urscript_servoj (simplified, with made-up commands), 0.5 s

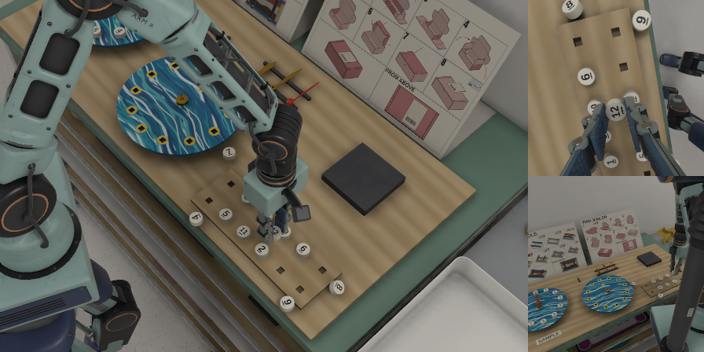R joints -19 30 -33 122 27 36 33, 424 -64 94, -1 0 -100, -91 -41 1, 24. Torso joints 428. Base. Camera 187 -651 1192, 20 53 -83, 94 -35 0
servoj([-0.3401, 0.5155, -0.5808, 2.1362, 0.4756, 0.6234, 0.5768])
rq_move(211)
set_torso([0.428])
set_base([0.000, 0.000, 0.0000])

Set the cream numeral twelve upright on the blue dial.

servoj([-0.7153, 0.4972, -0.6191, 2.0737, 0.4329, 0.7105, 0.9685])
rq_move(254)
